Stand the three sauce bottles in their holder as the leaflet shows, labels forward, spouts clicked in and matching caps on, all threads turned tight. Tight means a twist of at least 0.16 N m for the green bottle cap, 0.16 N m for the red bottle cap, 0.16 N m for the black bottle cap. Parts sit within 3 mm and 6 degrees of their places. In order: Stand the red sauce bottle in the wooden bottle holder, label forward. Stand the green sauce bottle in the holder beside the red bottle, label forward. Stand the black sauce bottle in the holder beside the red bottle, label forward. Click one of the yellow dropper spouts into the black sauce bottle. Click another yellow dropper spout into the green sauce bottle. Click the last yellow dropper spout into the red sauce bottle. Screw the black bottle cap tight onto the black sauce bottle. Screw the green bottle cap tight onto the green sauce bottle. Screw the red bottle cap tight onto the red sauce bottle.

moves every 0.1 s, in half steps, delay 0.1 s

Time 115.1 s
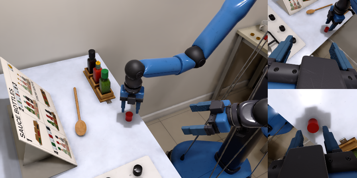C543 R513707433500600500400500504050e581659474 L556653380425557533540500592094e653671393

hold
hold
R500526498
R500552498500500500494
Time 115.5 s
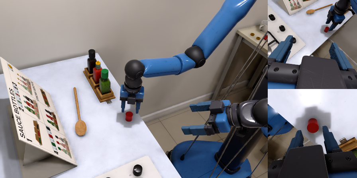C543 R513708433500600500400500504050e581659475 L556653380425557533540500592094e653671393

R500556500
R500546500
R500526500
hold
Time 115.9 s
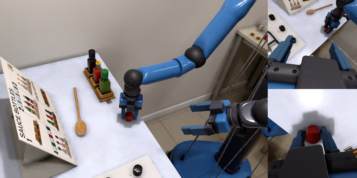C543 R513719433500600500400500504044e581659475 L556653380425557533540500592094e653671393

hold
R502498500500500500460
R500500500500500500460
R500500500500500500468
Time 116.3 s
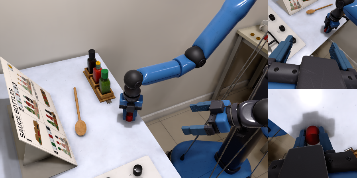C543 R513719433500600500400500504032e581659475 L556653380425557533540500592094e653671393

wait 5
R500502500
hold
hold
R496470500500498500500
R490436504500494500500
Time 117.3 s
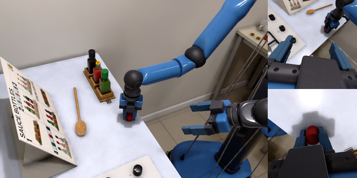C543 R513719433500600500400500504032e581659475 L556653381425557533540500592094e653671393

R472418516500482500500
R454414529500468500500
R441416537500456500500
R437422541502448500500
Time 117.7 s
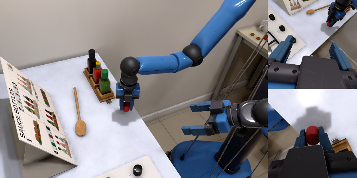C543 R507703436500600500400500490032e576656475 L556653380425557533540500592094e653671393

R439430545502442500500
R441434547500438500500
R443438553500436500500
R445442559500436500500
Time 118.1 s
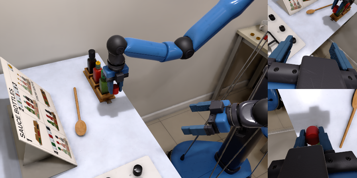C543 R493687446500600500414500449032e565648476 L556653380425557533540500592094e653671393

R447452567500438500500
R449460575500440500500
R455472587500442500500
R461486595500446502500
